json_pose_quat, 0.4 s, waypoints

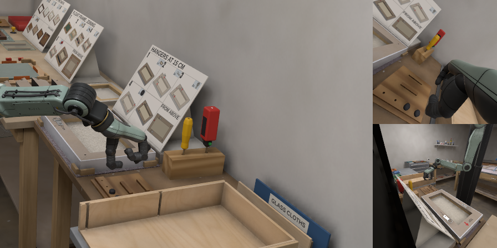R 388 -377 104, 12 -12 -99, 94 -31 15, 19, tips 22 29 129, 23 81 131, 8 52 90, -14 49 80. Camera -582 -1372 783, 72 60 -36, 67 -73 12
{"arm": {"position": [0.388, -0.377, 0.104], "rotation": [0.083, 0.810, 0.581, 0.013], "gripper": 0.019, "thumb": [0.022, 0.029, 0.129], "index": [0.023, 0.081, 0.131], "middle": [0.008, 0.052, 0.090], "ring": [-0.014, 0.049, 0.080]}}

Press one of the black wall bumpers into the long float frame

{"arm": {"position": [0.356, -0.380, 0.052], "rotation": [0.018, 0.812, 0.583, 0.008], "gripper": 0.013, "thumb": [0.022, 0.031, 0.129], "index": [0.023, 0.080, 0.130], "middle": [0.008, 0.053, 0.089], "ring": [-0.013, 0.049, 0.080]}}
